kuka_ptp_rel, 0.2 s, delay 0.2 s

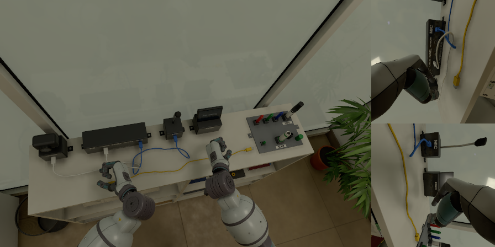R joints 16 19 -35 121 -31 -73 -11, 601 -136 75, 49 -65 -58, 83 56 7, 14, tips 21 34 153, 23 83 155, 9 54 93. L joints -1 34 -21 134 -36 -94 9, 439 376 77, 1 80 -60, -100 -3 -6, 14, tips 21 -34 153, 23 -83 155, 9 -54 93. Torso joints 556. Camera 233 162 1054, 43 -10 -90, 3 -99 13

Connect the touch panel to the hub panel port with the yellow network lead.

R: PTP_REL {A1 -0.04, A2 0.56, A3 2.95, A4 -1.19, A5 0.49, A6 -1.13, A7 1.30}
R: GRIP(13.8)
L: PTP_REL {A1 1.02, A2 -4.54, A3 -0.05, A4 -1.93, A5 -4.38, A6 -2.33, A7 -0.75}
L: GRIP(14.4)
